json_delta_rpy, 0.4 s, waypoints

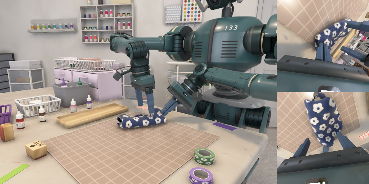R 410 -112 74, -15 6 -99, -36 -93 0, 88. L 336 -81 42, 45 -51 -73, 50 -54 68, 2. Base. Camera 889 361 271, -67 -71 -21, -73 68 -1

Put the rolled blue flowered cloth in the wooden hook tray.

{"right": {"position": {"x": -4.7, "y": 1.8, "z": -8.3}, "rotation": {"roll": 2.0, "pitch": 4.7, "yaw": 0.3}}, "left": {"position": {"x": 0.0, "y": -0.2, "z": 0.2}, "rotation": {"roll": -0.1, "pitch": 0.0, "yaw": 0.0}, "grip": 0.05}, "base": {"forward": 0.2, "left": 0.1, "turn_left": 0.0}}
